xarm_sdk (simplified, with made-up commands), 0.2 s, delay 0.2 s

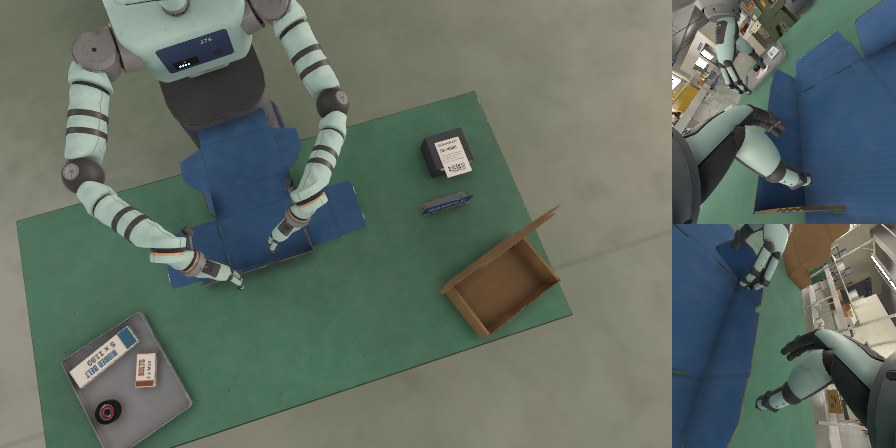R 703 -143 121, 22 -10 -97, 57 82 4, 66, tips 13 0 105, 18 78 106, 3 79 106. L 637 39 86, -1 -2 -100, -42 91 -1, 66, tips 13 0 104, 18 -79 105, 3 -79 105. Base. Camera 932 77 1259, -23 9 -97, 37 93 0
right.set_servo_cartesian([702.8, -142.7, 120.6, 177.8, 13.7, 144.8])
right.set_gripper_position(695)
right.move_thumb(12.8, 0.0, 104.9)
right.move_index(17.7, 78.3, 105.7)
right.move_middle(3.3, 78.7, 105.8)
left.set_servo_cartesian([637.0, 39.4, 85.7, -179.3, -1.0, -155.4])
left.set_gripper_position(700)
left.move_thumb(13.0, 0.3, 104.3)
left.move_index(18.0, -78.7, 104.9)
left.move_middle(3.2, -78.5, 105.1)
base.move(0.0, 0.0, 0.0)

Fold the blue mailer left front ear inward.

right.set_servo_cartesian([723.5, -152.5, 103.1, 178.0, 18.3, 149.8])
right.set_gripper_position(696)
right.move_thumb(12.8, 0.5, 105.0)
right.move_index(17.8, 78.2, 105.7)
right.move_middle(3.5, 79.3, 106.0)
left.set_servo_cartesian([632.8, 34.2, 36.5, -179.4, -0.2, -169.9])
left.set_gripper_position(703)
left.move_thumb(12.8, 0.9, 104.1)
left.move_index(18.0, -79.0, 104.9)
left.move_middle(3.1, -78.7, 105.1)
base.move(0.0, -0.2, 0.0)
